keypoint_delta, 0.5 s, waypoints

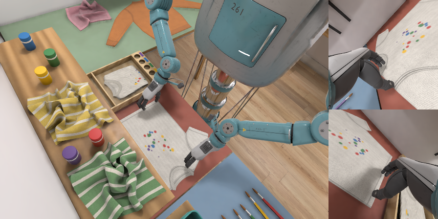R 24 821 524, 0 100 0, -79 0 -61, 61, tips 15 9 124, 21 85 125, 4 85 125. L 222 822 268, 0 100 0, 79 0 61, 61, tips 15 -9 124, 21 -85 125, 4 -85 125. Base. Camera 866, 10 85 52, 99 -11 0

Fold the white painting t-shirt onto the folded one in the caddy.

R499529499504500501497499496t500500500i500500500m500499500 L496528499505499505499501498t500500500i500500500m500500500
